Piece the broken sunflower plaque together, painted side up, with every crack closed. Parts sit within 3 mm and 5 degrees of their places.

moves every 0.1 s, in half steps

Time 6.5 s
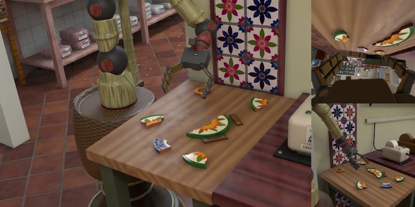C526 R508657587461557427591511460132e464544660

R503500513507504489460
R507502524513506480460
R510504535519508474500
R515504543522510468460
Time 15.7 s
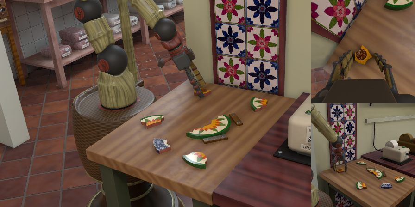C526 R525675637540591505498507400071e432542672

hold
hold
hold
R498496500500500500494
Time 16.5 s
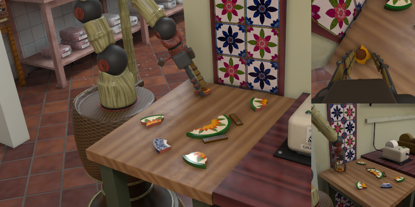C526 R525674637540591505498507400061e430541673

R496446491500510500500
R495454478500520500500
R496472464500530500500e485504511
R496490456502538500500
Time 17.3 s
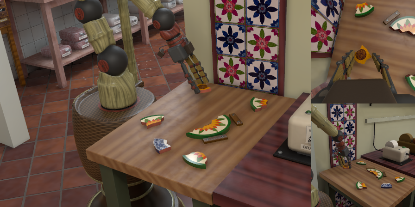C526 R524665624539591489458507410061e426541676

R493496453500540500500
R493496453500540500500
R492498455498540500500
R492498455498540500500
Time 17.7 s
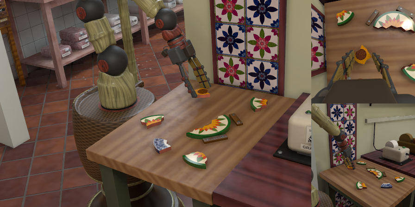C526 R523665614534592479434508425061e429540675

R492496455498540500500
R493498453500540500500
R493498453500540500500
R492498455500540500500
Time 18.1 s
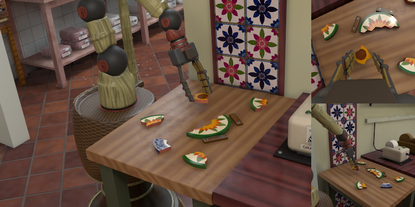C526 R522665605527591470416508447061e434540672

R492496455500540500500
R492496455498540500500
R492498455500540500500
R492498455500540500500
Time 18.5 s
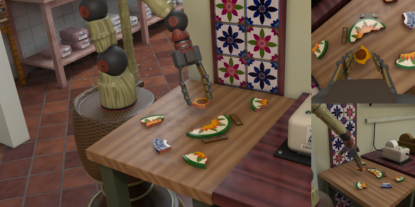C526 R521665595518592464404508473061e439540668

R492500455500540500500
R490506455498540501500
R492512457498538501500
R493516461498536500500
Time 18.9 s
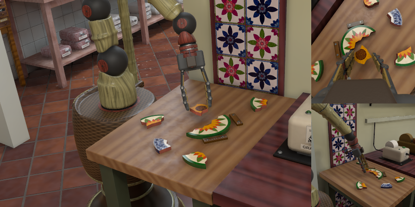C526 R520667586506592460400507501061e447541662

R493518470500532500500
R494514482500520500500
R498506493
R498500500
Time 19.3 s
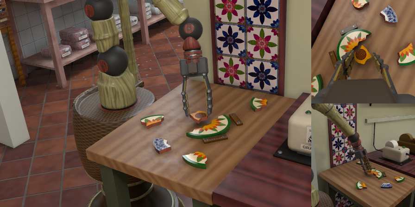C526 R519670582500592460402507516061e453543658

R498498501
hold
hold
R497500497
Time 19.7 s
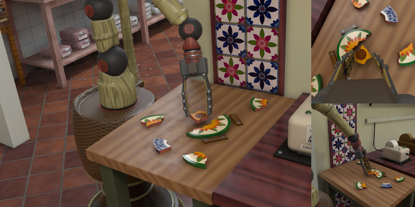C526 R519671582500592460402507516061e453543658

R497504495
R497514495
R499520498
R498516500
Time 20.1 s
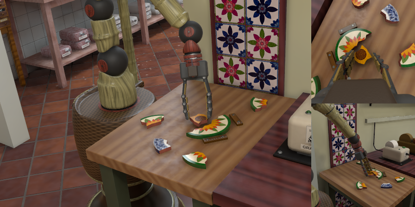C526 R519674581500592460402507516061e455543656

R498508501498500500510
hold
hold
hold
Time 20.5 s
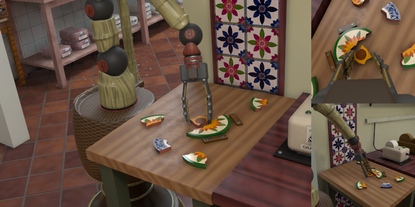C526 R519675581500591459402507516062e455544656

R498498500
hold
R498496500
R498490500
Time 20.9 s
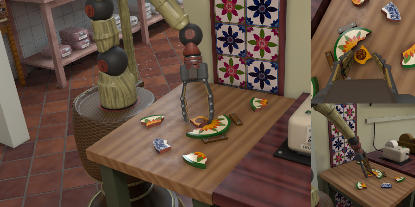C526 R519675581500591459402507516072e455544656

R498484500
R498480500
R498480500500498500500
R494484499499488504500
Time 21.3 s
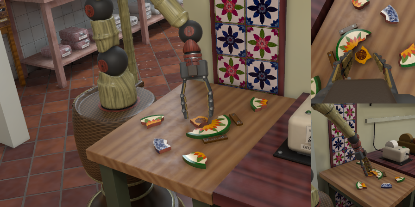C526 R519672581500591459401507515072e454543657

R493490496500476508500
R491494494500468510500
R491494494497464512500
R489494495497462512500
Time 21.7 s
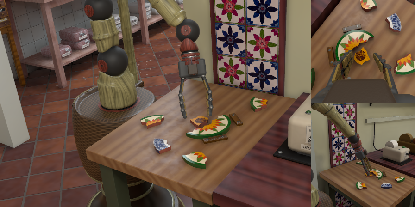C526 R518671580503591459400500495072e452543658

R491492496497462512500
R492492492497462512500
R494492492497464514500
R495494495497464514500
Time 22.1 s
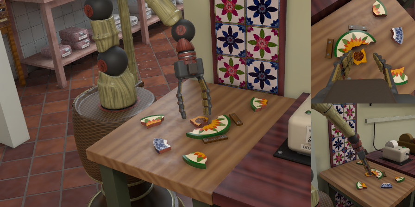C526 R516670579506591458406491468072e450542659

R495494495497462512500
R495492495497462512500
R495490495497462512500
R497494497497462512500
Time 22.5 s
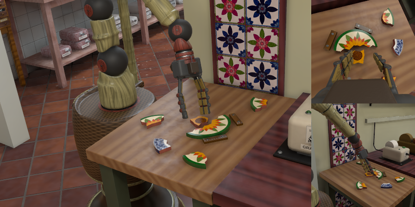C526 R516669578509590458419482444072e448541660

R499496498497462512500
R499494496495462513500
R499492496497464514500
R500494498497464512500
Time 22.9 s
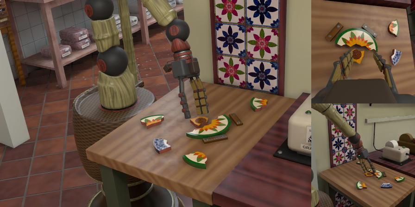C526 R516668577512590459439474425072e448541660

R500496498497462512500
R500496500497462512500
R500496500497462512500
R502496500497462512500
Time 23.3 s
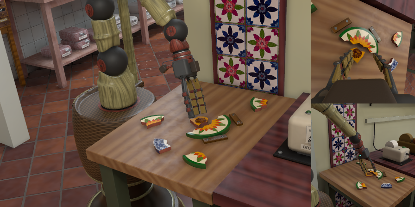C526 R516668577515591461463468413072e447540660

R504496501497462514500
R503498503497462514500
R503498505497462512500
R501498504497464512500
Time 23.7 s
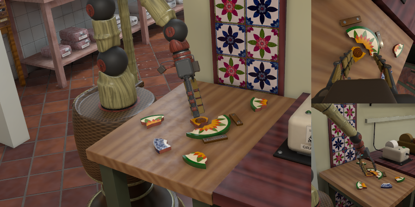C526 R517668577517591463491464407072e448540659

R503496505497464512500
R503498505497462512500
R502500507497462512500
R502500509497462512500
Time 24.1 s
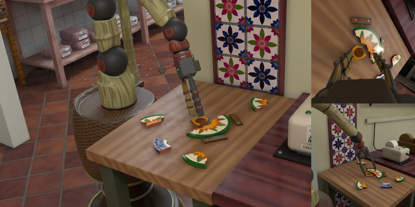C526 R518668578518592466519463409072e448539659

R502500509497462512500
R502500509497464512500
R501502506498470510500
R501504504499480506500
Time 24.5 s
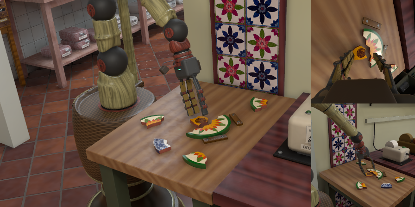C526 R519669580519593469544464418072e449539659

R500510502499490504500
R498514501
R498516500
R502510492
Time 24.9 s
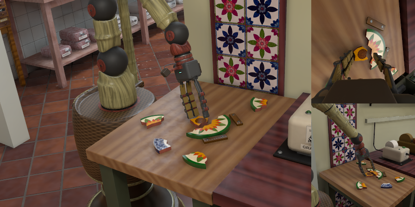C526 R519672580518593469548464420072e450540657

R507502487
R510498482
R509496480
R506496483
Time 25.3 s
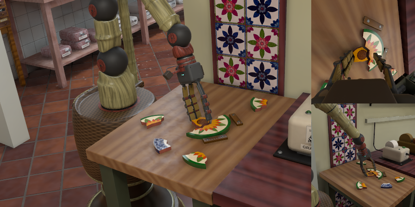C526 R521673577518593469548464420072e453541654

R502496492
R500496498
hold
hold
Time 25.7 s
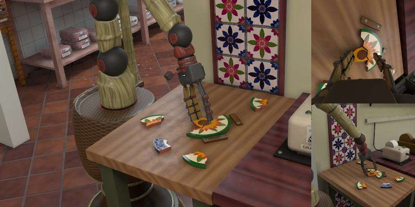C526 R522673575518593469548464420072e454541653

hold
R500498498
R502498499
R505498497
hold
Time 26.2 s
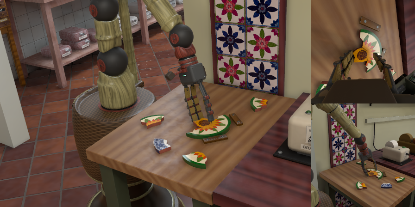C526 R523673575518593469548464420072e454541653

R500496498
hold
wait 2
R497494505
R494488509
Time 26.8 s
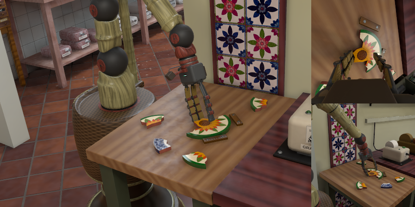C526 R523673575518593469548464420072e454541653

R494468509
R498448508500500498508
R514450511504492493500
R532468520507484489500
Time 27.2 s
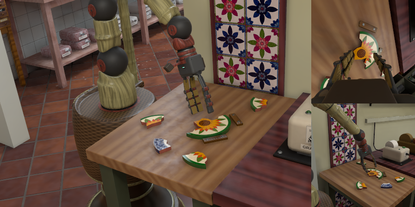C526 R524665577521593470549464421072e450539657

R553488527511476486500
R568496533516472483500
R572500536520470484500
R573500538522470487500
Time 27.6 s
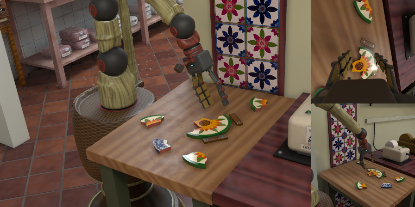C526 R536664583534593485559466427080e452540654

R573502540525470490500
R573502540526468494500
R571502539527468498500
R570502541526468502500
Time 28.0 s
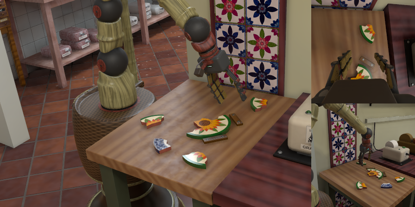C526 R551664591538592509573476436080e462543645

R570502541525468506500
R570502541524468510500
R570508541523470516500
R567516539521470517500
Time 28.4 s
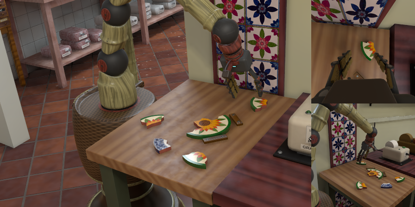C526 R566665599526591531587492451080e478550636

R560520535516472518500
R547520528510474517500
R528514519505484512500
R510506509503494505500
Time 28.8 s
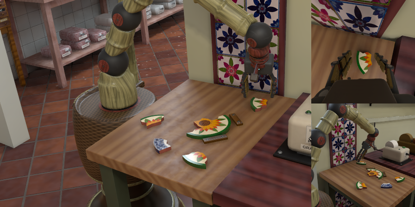C526 R577670605508591542594507467080e494560630

R498498501
R494496499500500498500
hold
hold
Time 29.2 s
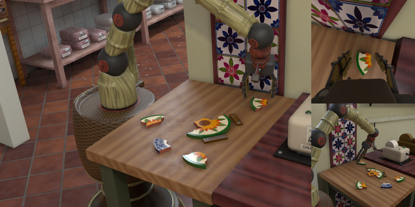C526 R577670605507590542594507468080e494560629

R500502500
R498506500
R498516501500498502500
R498522501
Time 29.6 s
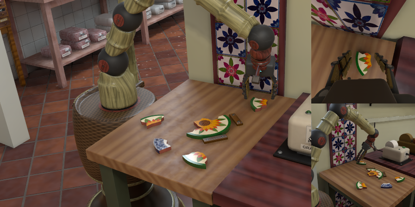C526 R577672605507590542594508468080e495561629

R498520500500500500500
R496512499
R496502499
hold
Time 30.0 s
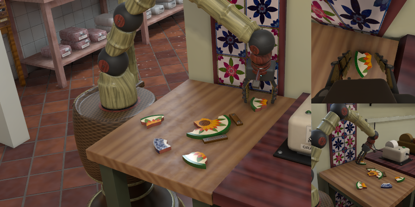C526 R577675605507590542594508468080e496562628

hold
R498498500500500500477
hold
hold
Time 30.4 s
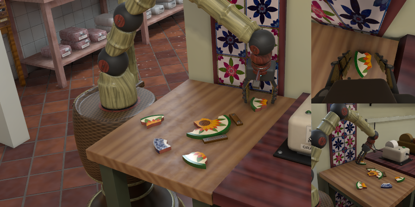C526 R577676605507590542594508468080e496562628

hold
hold
hold
hold
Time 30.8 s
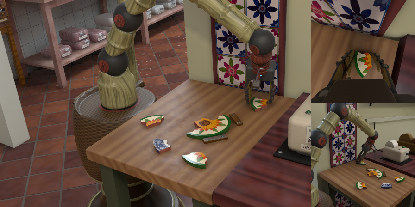C526 R577675605507590542594508468061e496562628

hold
hold
hold
R498492500500500500496
R498484500
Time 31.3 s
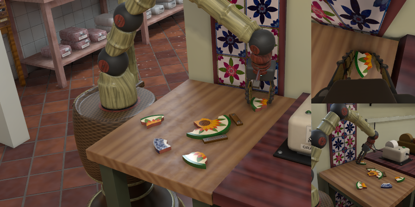C526 R577675605507590542594508468060e496562628

R496466499500502500500
R492448498500506500500
R486446497500514500500
R477462494500526500500
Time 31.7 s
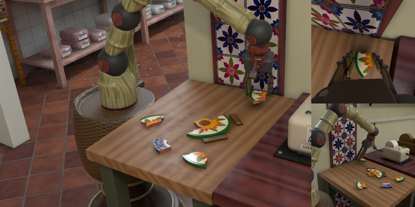C526 R576666605510591541592508461060e492559630

R471482491500536500500
R468490488500540500500
R466494488500540500500
R465496490500540500500
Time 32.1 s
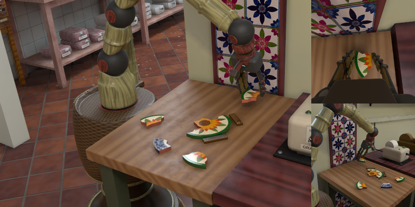C526 R569665603521590537577508437060e483553633

R465496490500538500500
R465496490500538500500
R465496490500540502500
R466496488500540502500
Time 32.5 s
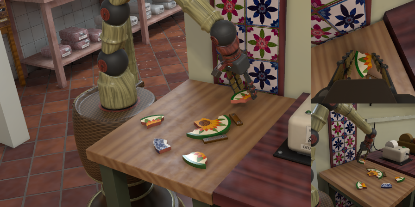C526 R563665601531590530557508418060e475549637

R466496488498540500500
R465496490498540500500
R463496489500540500500
R463496489500538502500
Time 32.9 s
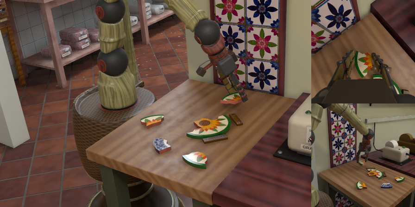C526 R556665598538590520531508405060e466545643

R465496490500538502500
R467496490500540502500e474484523
R466496488500540500500e475484521
R466496488500540500500e476488523
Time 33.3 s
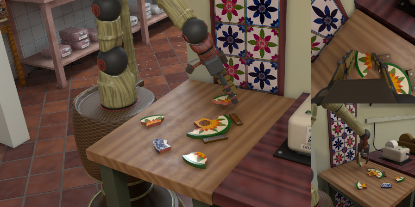C526 R549665596542590508503508400060e460542648

R463498489500540500500e476492525
R463496489500540500500e476492525
R465496490500540500500e478492524
R465496490500540502500e480494522
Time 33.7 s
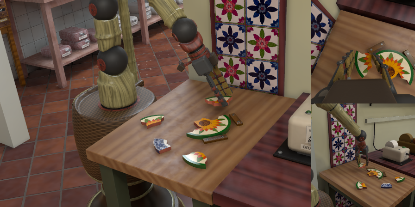C526 R542665594543590496475508404060e454540653

R465502490500538502500e483496521
R465508490500538502500e488496516
R467514490500538500500e494498509
R471518491500536500500e499498504
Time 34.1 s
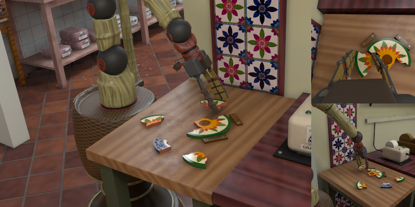C526 R536668591540590485450508414060e450539657

R477516494500526500500e504500501
R486512497500514500500e507500498
Re507502496
hold
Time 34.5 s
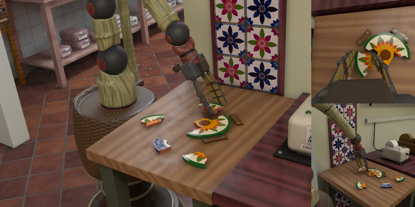C526 R534671591538590481442508419060e450539657

hold
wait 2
R497502503
R497506503
R495514503
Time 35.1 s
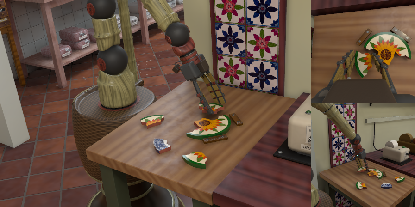C526 R534671591538590481442508419060e451539657

R496520501
R498518501
R498510501500500500510
R498502501
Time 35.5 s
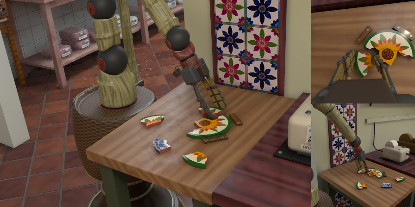C526 R534675591538590481442508419060e453540655

hold
hold
hold
hold
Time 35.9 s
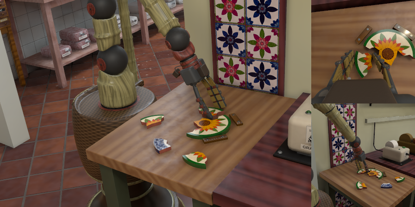C526 R534675592538590481442508419069e453540655

hold
R498498501499498506500
R495496503497494512500
R492494508493490521500
